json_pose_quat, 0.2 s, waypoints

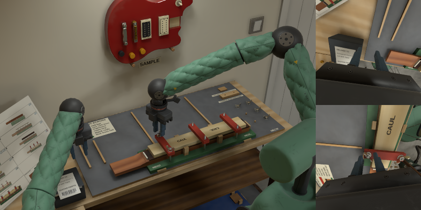R 680 162 118, 0 0 -100, -95 -31 0, 30. L 677 508 133, 0 0 -100, -1 -100 0, 38. Base. Camera -478 721 1150, 74 -35 -57, -44 -90 -1
{"right": {"position": [0.680, 0.162, 0.118], "rotation": [0.002, -0.810, 0.586, 0.001], "gripper": 0.030}, "left": {"position": [0.677, 0.508, 0.133], "rotation": [0.002, 1.000, -0.005, 0.000], "gripper": 0.038}, "base": [0.000, 0.000, 0.000]}

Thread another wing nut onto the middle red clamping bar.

{"right": {"position": [0.681, 0.156, 0.130], "rotation": [0.001, -0.808, 0.590, 0.001]}, "left": {"rotation": [0.001, 1.000, -0.005, 0.000]}}
